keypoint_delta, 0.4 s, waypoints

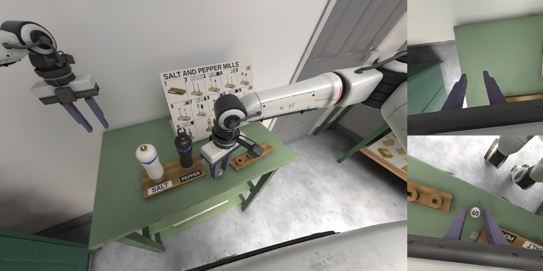R 55 438 242, 0 100 0, -78 0 -63, 40. L -380 328 360, 0 100 0, 91 0 41, 40. Base. Camera 469, 0 72 69, 100 0 0

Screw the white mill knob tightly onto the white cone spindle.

R500508501483500484517500512 L500500499499500502499500502 B500500500
